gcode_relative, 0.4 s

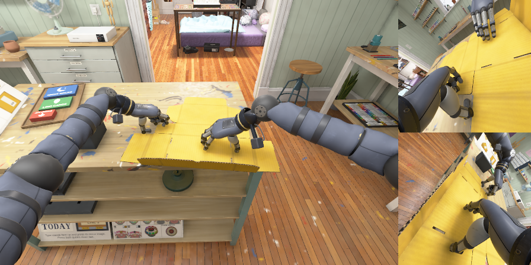R 591 -87 17, 19 -2 -98, 17 99 1, 96, tips 19 -9 123, 24 100 126, 3 106 125, -13 106 122, -28 104 102. L 708 156 2, 7 -19 -98, -34 92 -20, 28, tips 16 -17 107, 16 -76 108, 6 -44 75, -10 -40 66, -21 -39 60. Base. Head -1 42. Camera 133 -1 500, 74 -1 -67, -2 -100 0

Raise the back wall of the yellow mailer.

T1 M100 (thumb) -2.2 -2.2 0.1
T1 M100 (index) -1.4 -0.2 0.9
T2 G91 G1 X-19.8 Y1.1 Z-0.3 A-0.5 B-0.1 C2.0 S28.4
